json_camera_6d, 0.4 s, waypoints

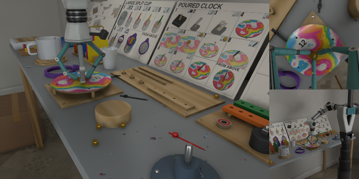R -168 -12 713, -1 92 40, -70 28 -66, 28, tips 0 -20 167, 16 11 167, -18 10 168. Camera 284, 0 -92 -39
{"arm": {"position": [-0.168, -0.012, 0.713], "rotation": [0.716, 0.284, -0.637, -0.698, 0.277, -0.661], "gripper": 0.028, "thumb": [0.000, -0.020, 0.167], "index": [0.016, 0.011, 0.167], "middle": [-0.018, 0.010, 0.168]}}

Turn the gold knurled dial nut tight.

{"arm": {"position": [-0.173, -0.013, 0.716], "rotation": [0.720, 0.274, -0.638, -0.694, 0.278, -0.664], "gripper": 0.018, "thumb": [0.000, -0.015, 0.168], "index": [0.013, 0.007, 0.168], "middle": [-0.013, 0.008, 0.168]}}
